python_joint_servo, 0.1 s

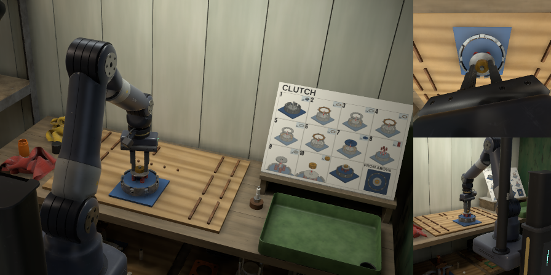R joints 0 27 98 0 54 163, 459 -2 98, 1 0 -100, -28 96 0, 29. Torso joints 448. Base. Camera -720 -532 938, 84 23 -49, 29 -95 6
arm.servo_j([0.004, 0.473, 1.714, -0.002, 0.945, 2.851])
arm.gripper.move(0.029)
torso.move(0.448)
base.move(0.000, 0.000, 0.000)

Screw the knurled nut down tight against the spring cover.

arm.servo_j([0.004, 0.472, 1.713, -0.003, 0.947, 2.859])
arm.gripper.move(0.040)
